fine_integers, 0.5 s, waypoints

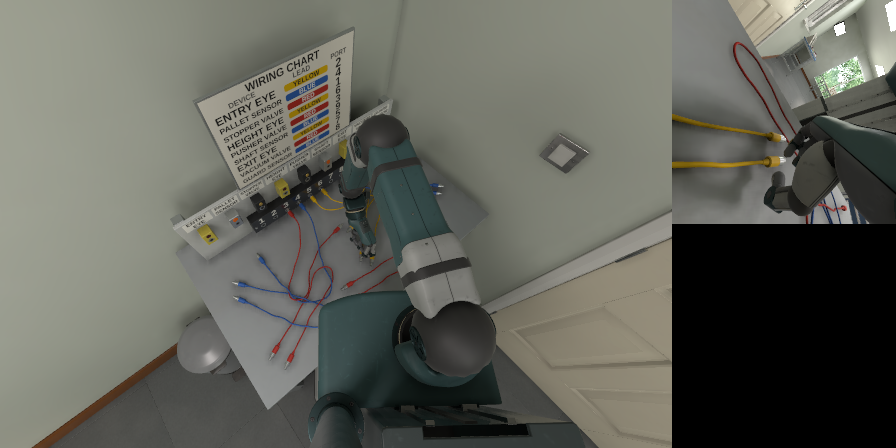R 393 83 21, -23 22 -95, -82 -57 6, 15, tips 17 26 107, 17 68 108, 7 43 74. Camera 4 172 941, 47 -1 -88, -2 -100 0
39261,8306,2112,-26631,14067,4747,1476,1742,2584,10659,1726,6772,10762,663,4349,7437

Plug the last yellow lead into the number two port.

38591,8098,1219,-26161,10038,9404,1498,1747,2563,10660,1694,6790,10699,663,4330,7361
